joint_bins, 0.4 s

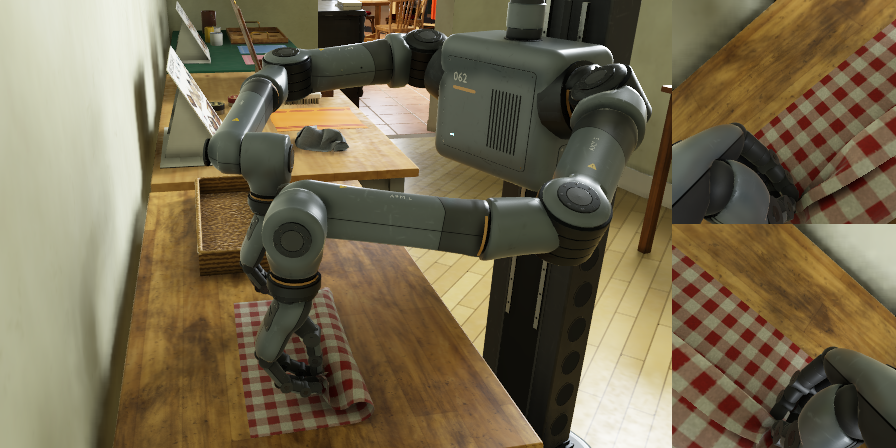R joints 80 38 -80 73 -92 80 -108, 539 -5 53, -54 20 -82, 75 -31 -58, 0, tips 17 45 120, 25 60 124, 6 59 124, -13 55 121. L joints 57 40 -46 73 66 -94 13, 625 213 52, -54 21 -82, -75 32 58, 0, tips 17 -46 120, 24 -54 123, 6 -57 124, -13 -52 121. Torso joints 594. Base. Camera 1006 828 578, -51 -76 -40, -83 55 1

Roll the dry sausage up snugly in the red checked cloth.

127 128 128 127 128 127 128 0 128 128 128 128 127 128 128 127 128 128 127 128 127 128 128 128 128 129 128 0 128 128 128 128 128 128 128 128 128 128 128 128 128 128 128 128
